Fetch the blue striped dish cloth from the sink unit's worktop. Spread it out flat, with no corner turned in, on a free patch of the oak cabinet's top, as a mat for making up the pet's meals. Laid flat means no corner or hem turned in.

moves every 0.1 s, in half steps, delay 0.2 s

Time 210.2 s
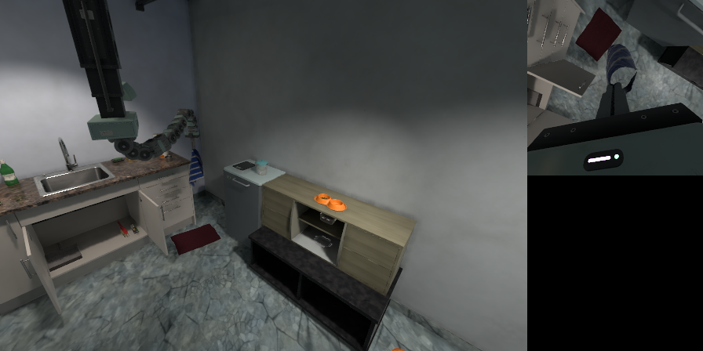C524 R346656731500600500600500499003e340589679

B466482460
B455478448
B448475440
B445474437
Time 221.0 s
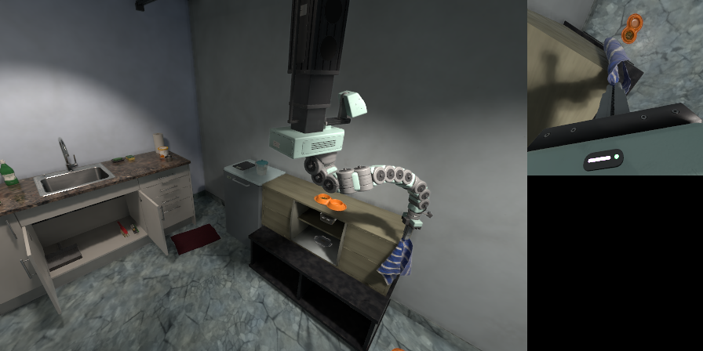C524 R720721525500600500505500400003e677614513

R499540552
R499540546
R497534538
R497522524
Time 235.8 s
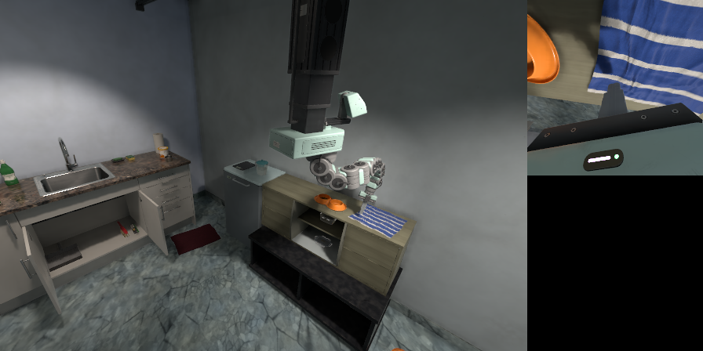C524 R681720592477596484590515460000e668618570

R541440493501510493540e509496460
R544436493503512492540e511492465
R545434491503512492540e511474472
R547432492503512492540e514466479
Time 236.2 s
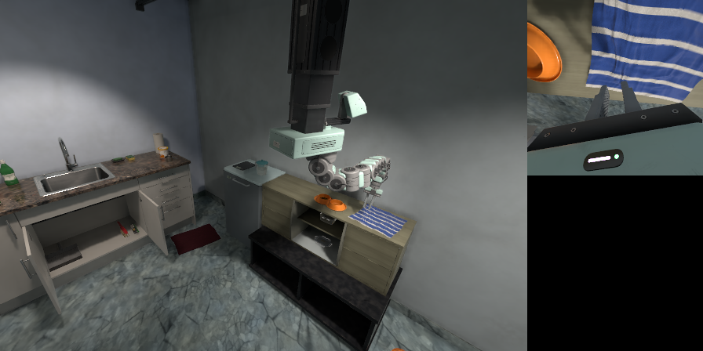C524 R688709591480597486588512455030e670616564

R550426492503512492540e516462483
R552424492503512492540
R552424492502512490540
R553420493502512490539
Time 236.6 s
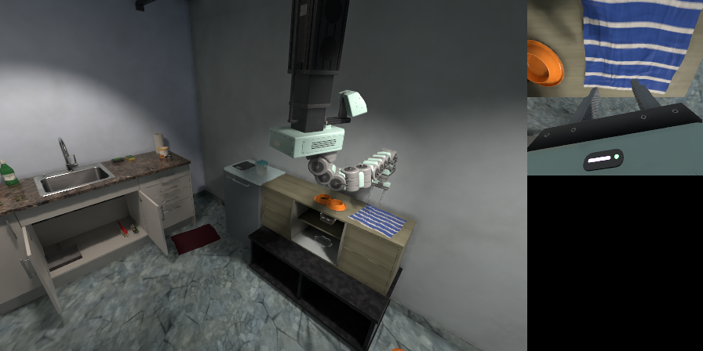C524 R698694589485598490585508447066e672610559

R555420492502512490500
R552424492502512490500
R541438493503510492500
R529456494502508495500
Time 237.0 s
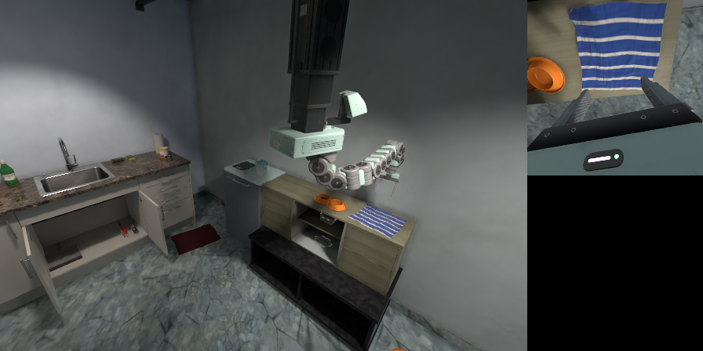C524 R710675588492599493580502439107e676598556

R514478497
hold
R500500500
hold
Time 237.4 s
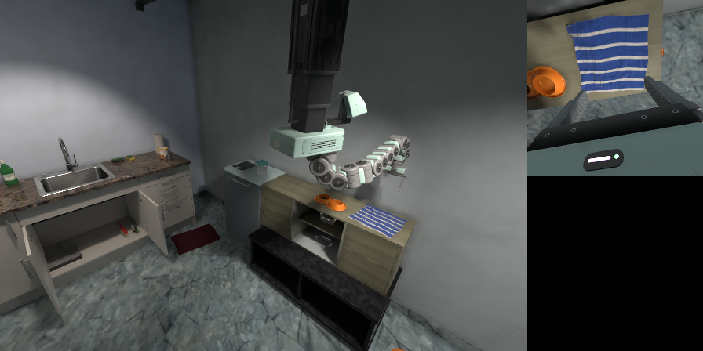C524 R714669587494600494577501437110e677594556

hold
hold
hold
hold
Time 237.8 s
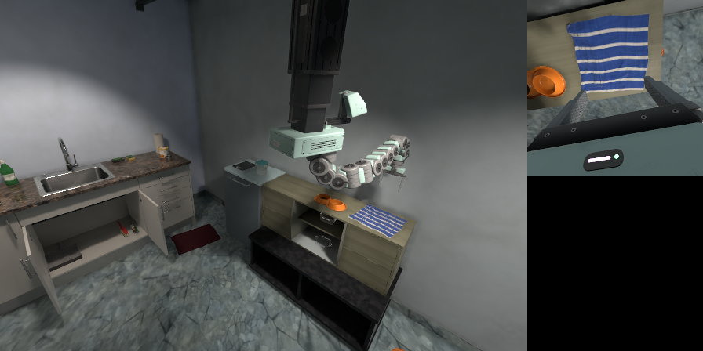C524 R714669587494600494577500437110e677594556

hold
hold
hold
hold
hold
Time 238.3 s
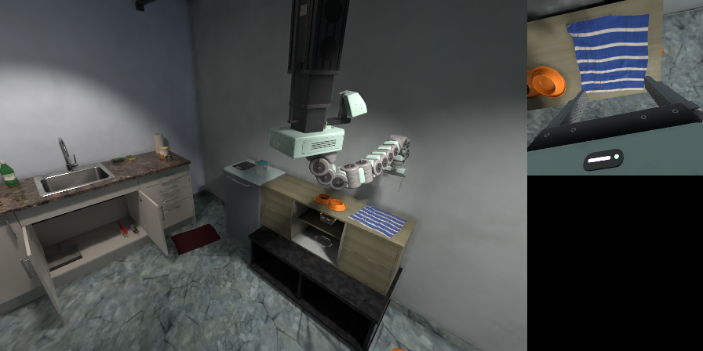C524 R714669587494600494577500437110e677594556

hold
hold
hold
hold
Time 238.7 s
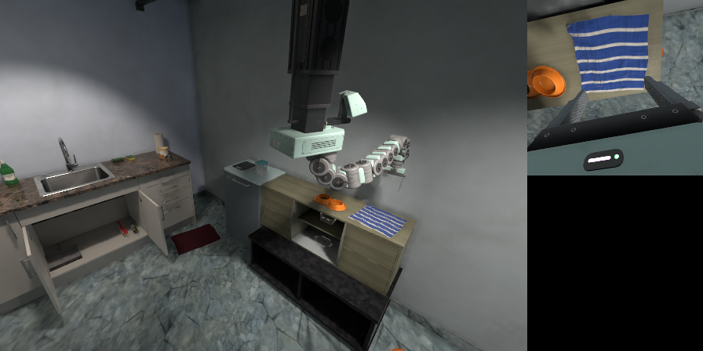C524 R714669587494600494577500437110e677594556

done
